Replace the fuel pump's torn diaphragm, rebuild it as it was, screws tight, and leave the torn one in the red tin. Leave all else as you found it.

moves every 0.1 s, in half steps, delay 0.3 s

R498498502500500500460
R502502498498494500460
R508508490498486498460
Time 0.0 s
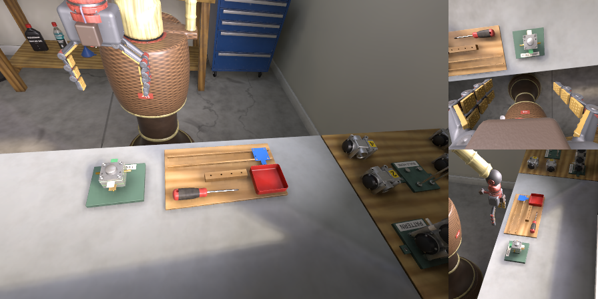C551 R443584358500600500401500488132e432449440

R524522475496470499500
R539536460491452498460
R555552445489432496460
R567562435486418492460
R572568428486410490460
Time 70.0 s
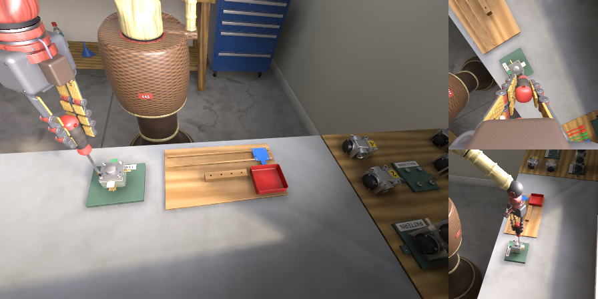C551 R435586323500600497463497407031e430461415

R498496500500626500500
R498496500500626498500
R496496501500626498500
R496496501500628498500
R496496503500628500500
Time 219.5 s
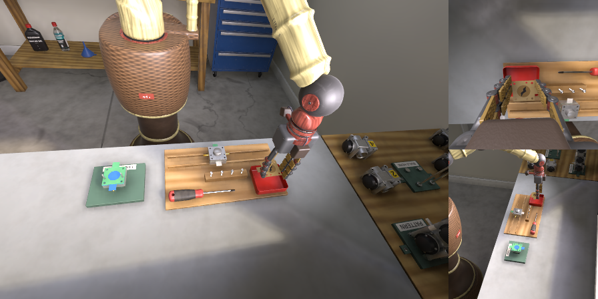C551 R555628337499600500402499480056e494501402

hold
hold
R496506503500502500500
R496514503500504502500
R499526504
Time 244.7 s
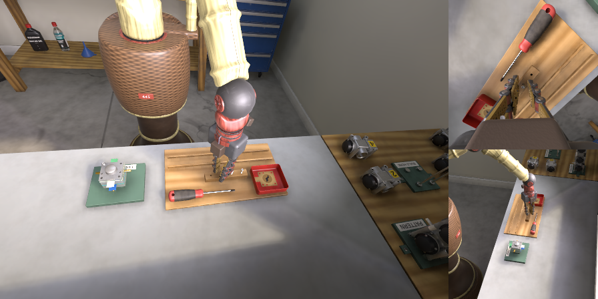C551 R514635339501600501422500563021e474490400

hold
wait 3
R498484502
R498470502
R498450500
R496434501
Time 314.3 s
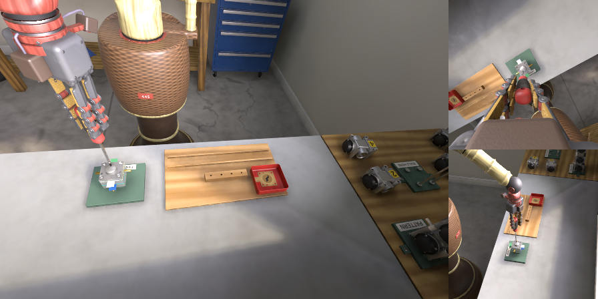C551 R438584328499600501402499519030e432459417

R490498488498374500500
R493496493498372500500
R494498499498372502500
R494502503498374502500
R497504505500374502500
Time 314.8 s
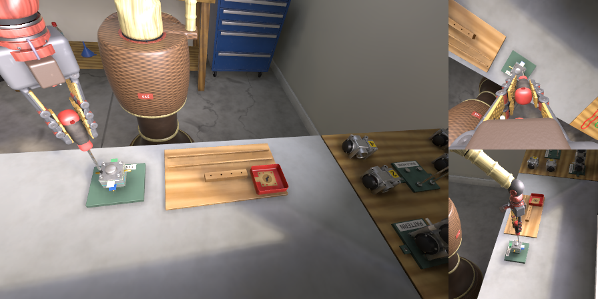C551 R435584324499600499432499427030e430461415

R497504505500374500500
R496504503500380500500
R496502503500422500500
R498498502500468500500
hold
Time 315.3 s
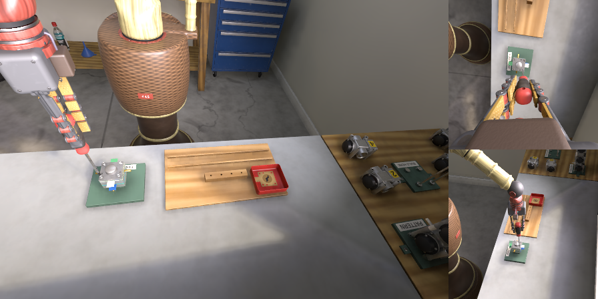C551 R434585323500600498546498411030e430461414

hold
hold
hold
R498504502
R498510502500508500500
R498508502500548500500
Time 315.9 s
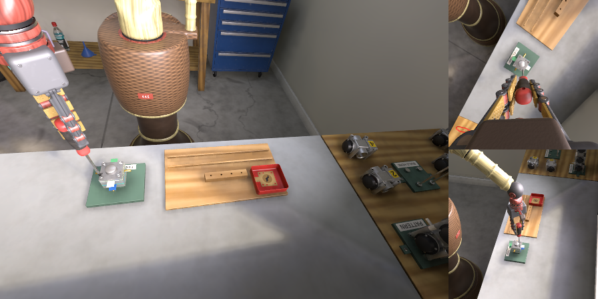C551 R434586323501600499574498432030e430461414

R500502502500594500500
R500502502500622500500
R500500502500628498500
R500500502500628498500
R500500500500626498500
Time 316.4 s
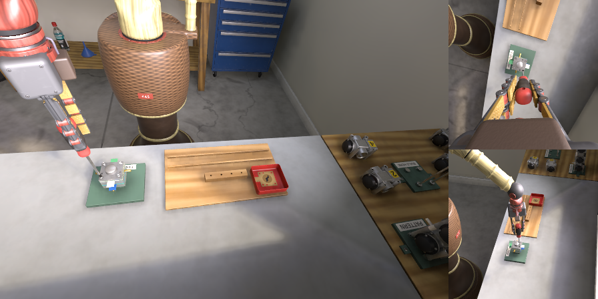C551 R434587323500600498538498408030e430462413

R498500500500626498500
R498500500500628498500
R498500500500628498500
R498500500500628498500
R496500501500628498500
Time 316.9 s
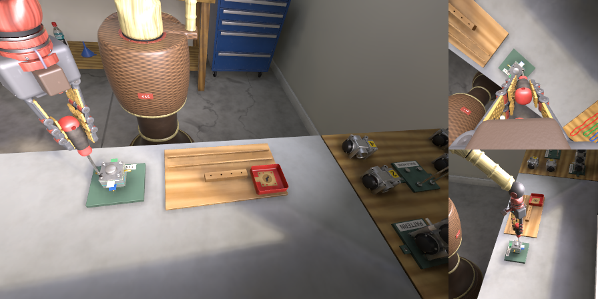C551 R434587323499600499434498425030e431462413

R496500503500628498500
R496500503500628498500
R496500503500628498500
R496500503500626498500
R496500503500626498500
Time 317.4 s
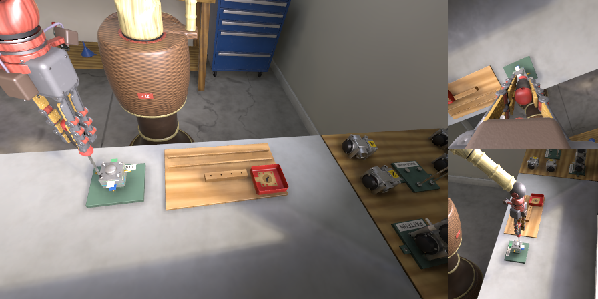C551 R434587322498600500401498516030e431463412

R497500505500628498500
R497500505500628498500
R497500505500628500500
R499500504500628500500
R499500504500628500500
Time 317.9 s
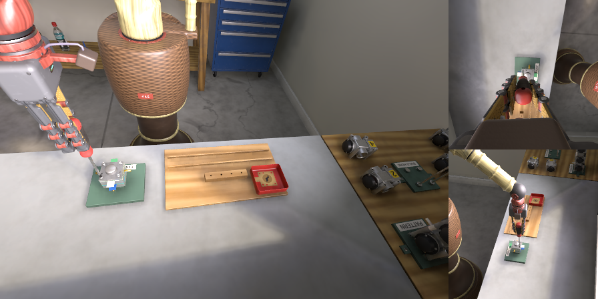C551 R434587322500600501471499596030e430463411

R499500506500618500500
R499494506500578498500
R499488504500524500500
R498488502500456500500
R498490500500404500500
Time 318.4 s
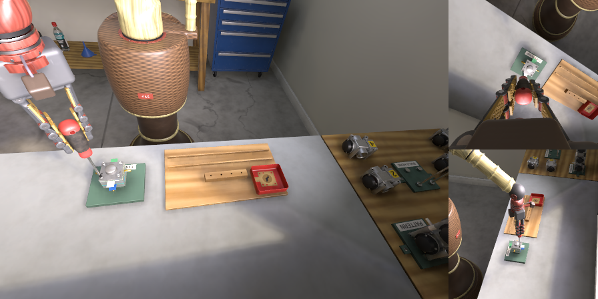C551 R433588323501600501578499563030e430463412

R498496500500380500500
R498496500500376500500
R500496500500374500500
R500496500500372500500
R502496500498374500500
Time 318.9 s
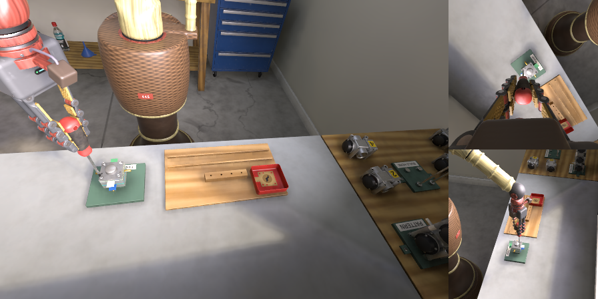C551 R433586322501600501539499592030e430463412

R502496502498374500500
R500496502500374500500
R501496504500372502500
R500498502500372502500
R500496502500374500500
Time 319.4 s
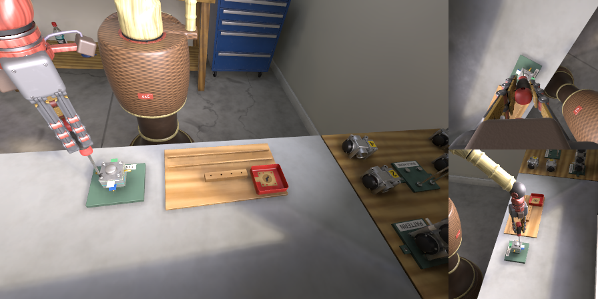C551 R434586322499600501426499568030e430463412

R501496504500374500500
R499496504500374500500
R499496504498374500500
R499496504498374500500
R499496504500372500500
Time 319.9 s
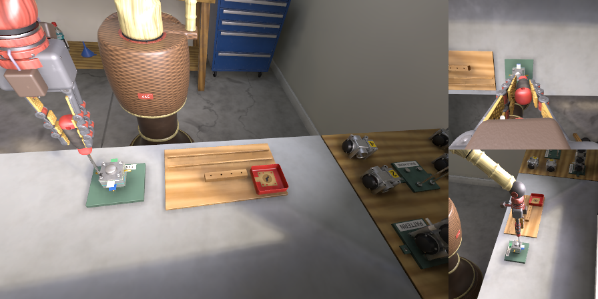C551 R435586322499600500407499463030e430463413

R499496504500372502500
R498496502500374502500
R497496505498374500500
R497496505500372500500
R497496505500380500500
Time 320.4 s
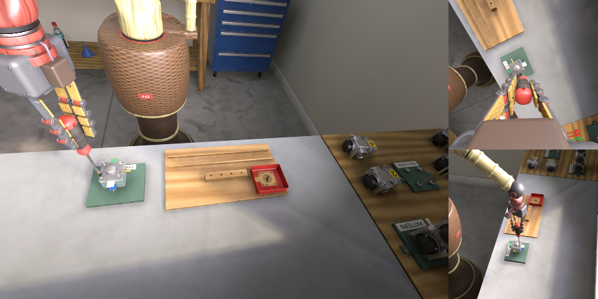C551 R434586323500600499481499402030e430462414

R496496503500422500500
hold
R498496502
hold
hold
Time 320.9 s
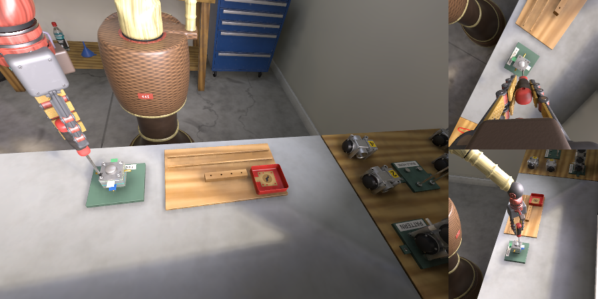C551 R434586323501600499573498432030e430462414

R498496502500498500500
R498500502
R498506502
R498508502500528500500
R500504502500574500500
R500500502500612500500
R500500502500626498500
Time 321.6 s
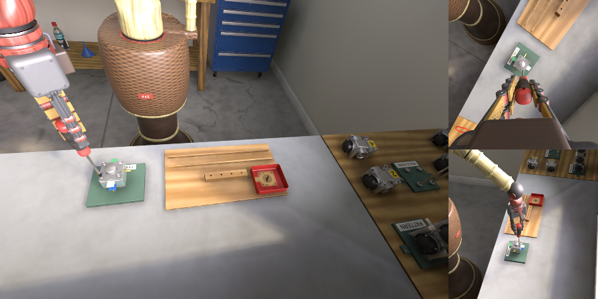C551 R434587323501600499574499433030e430462414

R500500500500628498500
R500500500500626498500
R500500500500628498500
R498500500500628498500
R498500500500628498500
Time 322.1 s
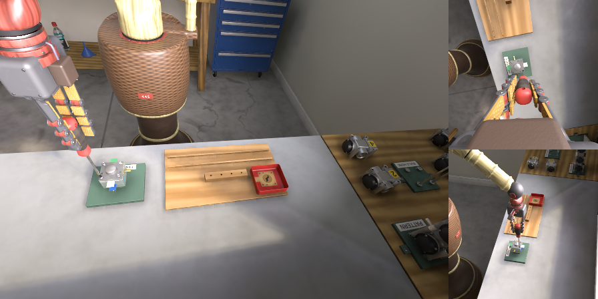C551 R434588323500600498494498400030e430462414

R498500500500626498500
R498500500500626498500
R496500501500628498500
R496500503500628498500
R496500503500628498500
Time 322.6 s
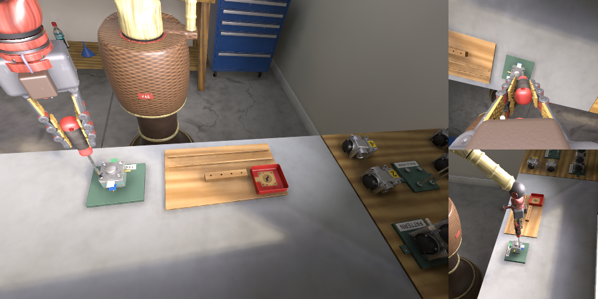C551 R435588322498600499413498451030e431463412

R496500503500628498500
R496500503500628498500
R496500503500628498500
R496500503500628498500
R497500505500626498500
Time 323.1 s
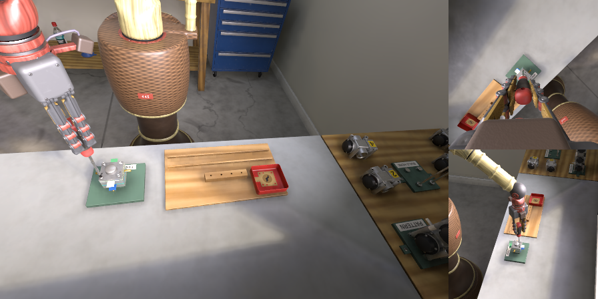C551 R434588322499600501425498566030e430464412

R499500504500626500500
R499500504500628500500
R499500504500628500500
R499496504500600498500
R499490504500552500500
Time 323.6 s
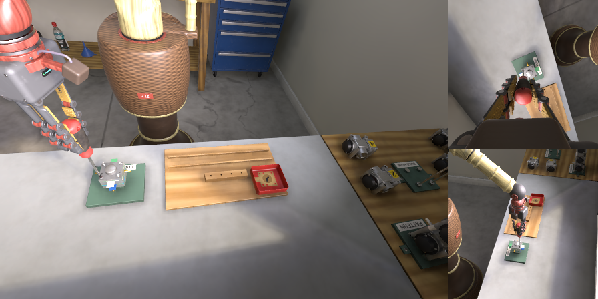C551 R433588322501600501526498596030e430464411

R499488504500490500500
R498488502500428500500
R498494500500388500500
R500496498500374500500
R500498500500374500500
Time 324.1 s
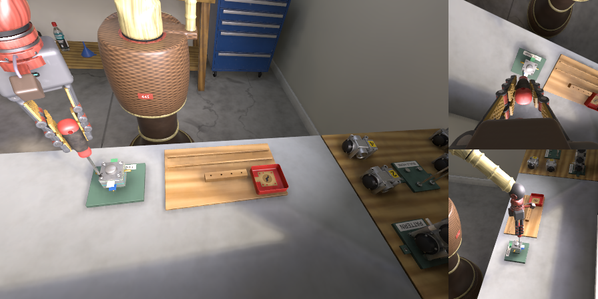C551 R433587322501600501581498559030e429463412

R500496500498374500500
R500496502498374500500
R502494502500374500500
R502496502500374500500
R500496502500374500500
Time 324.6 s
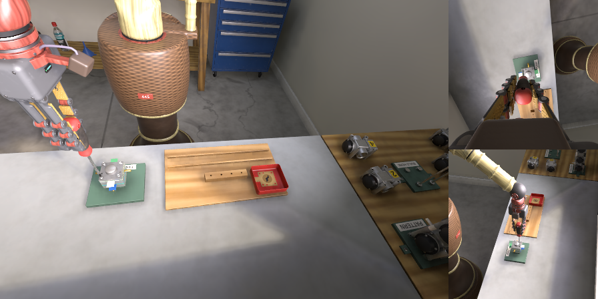C551 R434587322500600501484499599030e430463412

R499498504500374500500
R501496504500372502500
R501496504500372502500
R501496504500374500500
R499496504500374500500
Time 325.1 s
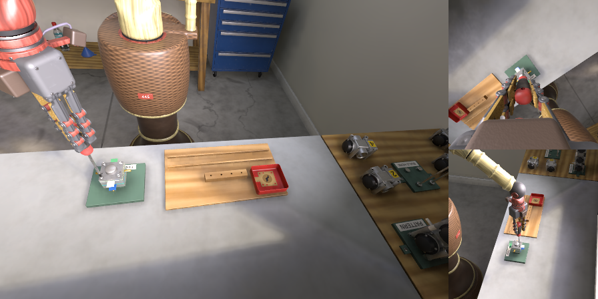C551 R434586322499600500404499530030e430463413

R499496504498374500500
R499496504498372500500
R497496505500372500500
R497496505500374502500
R496498503500374502500
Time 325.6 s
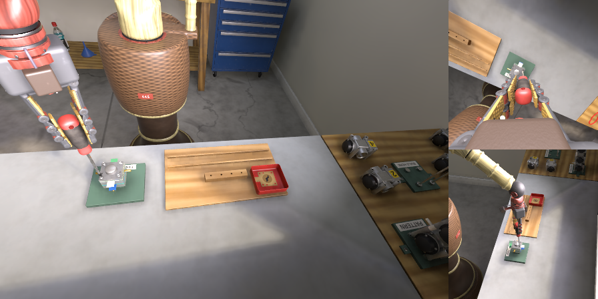C551 R435586322499600499432498427030e430462414

R497498505500374500500
R497496505500372500500
R496496503500400500500
R498496502500448500500
R498496502500484500500
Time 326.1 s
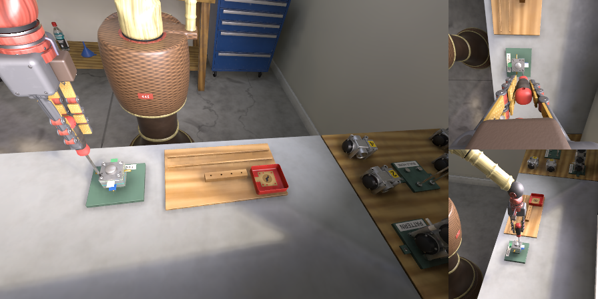C551 R434587323500600499536499407030e430462414

hold
hold
R498504502
R498510500500508500500
R498508500500550500500
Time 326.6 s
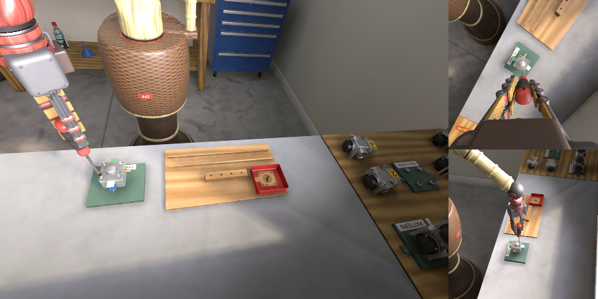C551 R434586323501600499574499432030e430462414

R500500502500596500500
R500500502498622500500
R500500502500626498500
R500500500500628498500
R500500500500628498500
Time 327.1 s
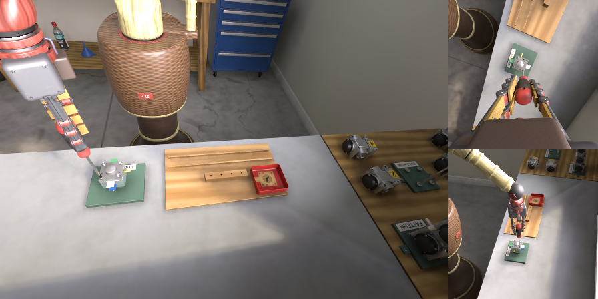C551 R434588323501600499548499412030e430463413

R500500500500628498500
R498500500500628498500
R498500500500628498500
R498500500498628498500
R498500502498628498500
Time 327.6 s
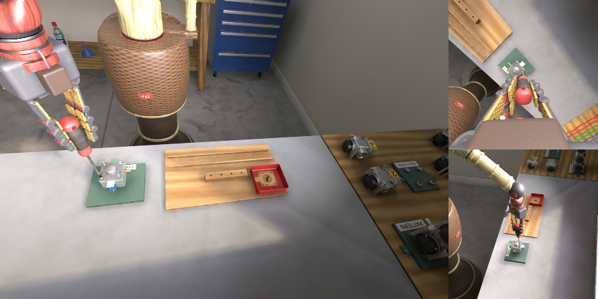C551 R434588323499600499452498412030e431463413

R498500500498628498500
R498500500500628498500
R496500501500628498500
R496500501500628498500
R496500503498628498500
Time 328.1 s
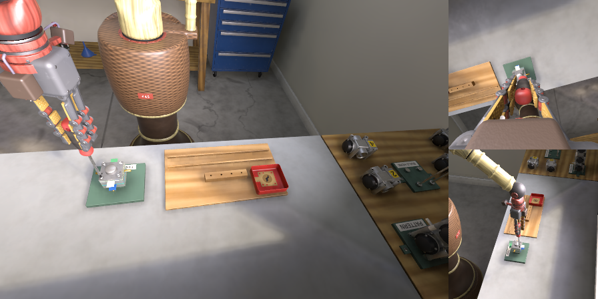C551 R434588322498600500401498515030e431464412

R496500503498630500500
R497500505498630500500
R496500503500628498500
R497500505500628498500
R497500505500628498500
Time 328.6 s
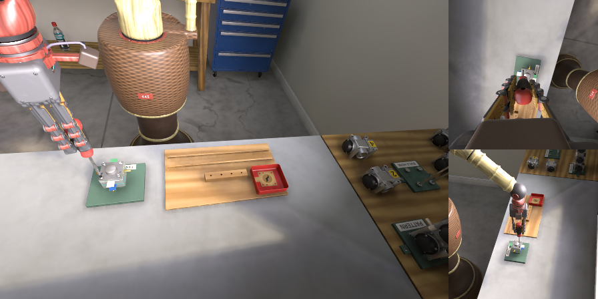C551 R434588322499600502471498596030e430464411

R499500504500620500500
R499494504500578500500
R499488504500524500500
R498486502500456500500
R500490502500406500500
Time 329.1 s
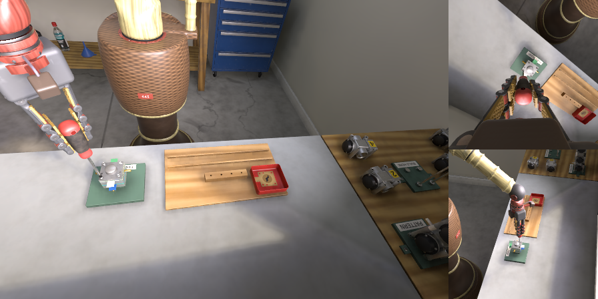C551 R433588322502600501572498569030e429464412

R500496500500380500500
R500498500500374500500
R500496500498374500500
R500496502498374500500
R500496502500374500500
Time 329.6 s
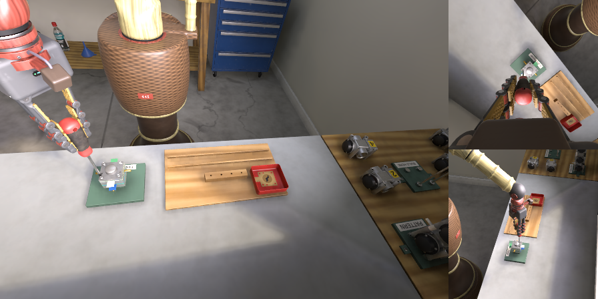C551 R434587322501600502539498592030e430464412

R500496502500374502500
R500496502500372500500
R501496504500372500500
R501496504500374500500
R501496504498374500500
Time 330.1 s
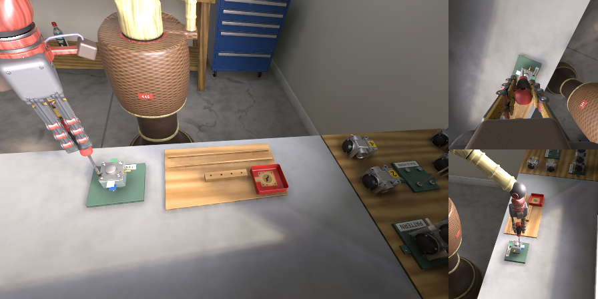C551 R434587322499600501435499576030e430464412

R499496504498374500500
R499496504500374502500
R498496502500374502500
R498496502500372500500
R498496502500372500500
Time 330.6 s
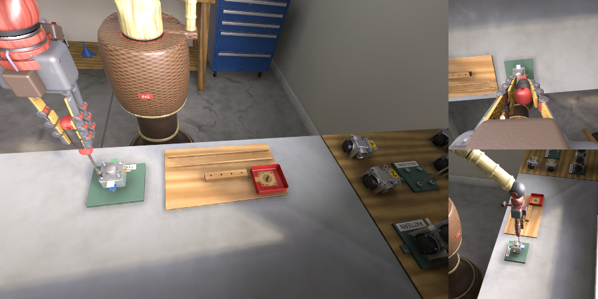C551 R435587322499600500401499485030e430463413

R497496505500372500500
R497496505498374500500
R497496505498374500500
R497496505500374500500
R496498503500380502500
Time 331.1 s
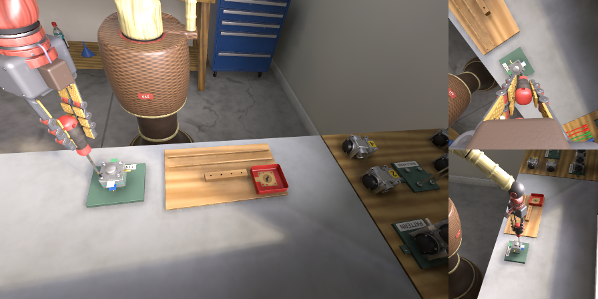C551 R434587323500600499481499402030e430463414

R496498501500422500500
R498496502500468500500
hold
hold
hold
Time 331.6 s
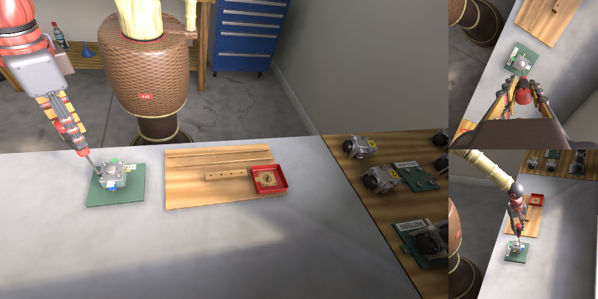C551 R434587323501600499572498431030e430463414

hold
R498504502
R498510502500508500500
R498508502500548500500
R500502502500594498500
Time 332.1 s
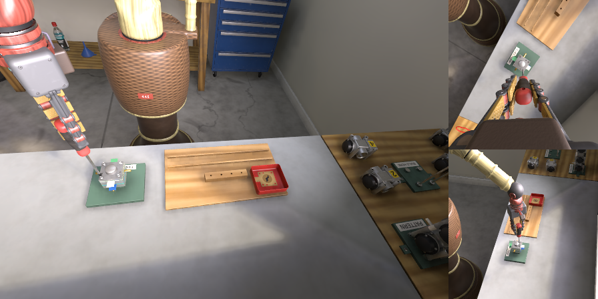C551 R434587323501600499574499432030e430463414

R501500504500622498500
R502500502500628500500
R502500502500628500500
R500500502500628498500
R498500502499628496500
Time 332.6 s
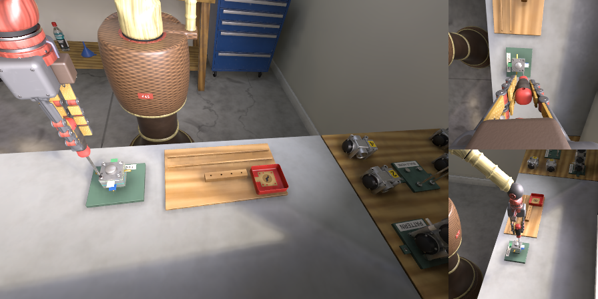C551 R434588323500600498517498401030e430463414

R498500500499628496500
R500500500500628498500
R500500500500626498500
R498500500500626498500
R498500500500628498500
